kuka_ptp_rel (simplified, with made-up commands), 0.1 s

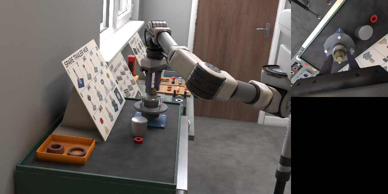R joints -45 105 72 107 70 102 145, 677 -87 134, 0 0 -100, 52 85 0, 42. Torso joints 647. Base. Camera 582 1265 567, 8 -94 -33, -99 -11 7

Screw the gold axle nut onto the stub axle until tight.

PTP_REL {A1 -0.51, A2 1.52, A3 0.94, A4 0.14, A5 -0.87, A6 -1.50, A7 -12.01}
